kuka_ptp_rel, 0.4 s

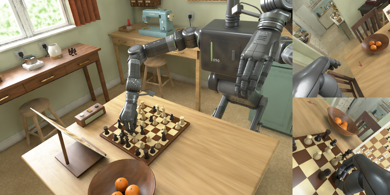R joints 75 53 -82 96 59 -49 30, 566 -237 794, 0 0 -100, 94 34 0, 9, tips 15 35 124, 24 59 125, 6 59 125, -10 42 56, -22 41 51. L joints 106 45 -52 93 71 -108 39, 520 261 1180, 0 0 -100, -100 0 0, 96, tips 15 12 123, 21 -106 124, 4 -106 125, -13 -107 122, -28 -104 102. Torso joints 229. Base. Camera 1093 433 1496, -59 -61 -53, -66 74 -12

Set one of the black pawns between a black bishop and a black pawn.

R: PTP_REL {A1 0.12, A2 0.08, A3 0.05, A4 -0.01, A5 0.22, A6 -0.07, A7 -0.19}
R: GRIP(12.3)
R: SET_thumb({thumb_x -1.0, thumb_y -11.2, thumb_z 3.2})
R: SET_index({index_x 1.4, index_y 8.0, index_z 2.0})
R: SET_middle({middle_x 0.4, middle_y 6.5, middle_z 2.0})
R: SET_ring({ring_x 0.2, ring_y -1.0, ring_z 0.4})
